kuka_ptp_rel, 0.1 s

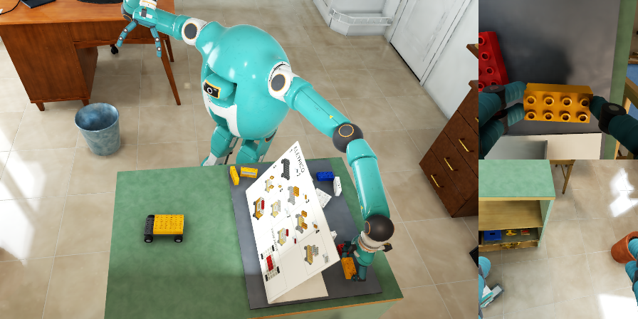R joints 45 84 32 141 -68 101 -69, 306 -260 1193, 57 29 -77, 68 -69 25, 126, tips 0 -75 146, 12 74 147, -12 74 147. L joints 51 95 -62 37 -65 80 1, 314 779 923, 0 0 -100, 69 73 0, 57, tips 0 37 145, 12 -38 147, -12 -37 147. Torso joints 468. Base. Camera 967 800 1964, -52 -41 -75, -68 73 8

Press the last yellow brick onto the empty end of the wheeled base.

L: PTP_REL {A1 0.71, A2 0.55, A3 0.17, A4 0.14, A5 -0.47, A6 0.87, A7 0.09}
L: GRIP(42.7)
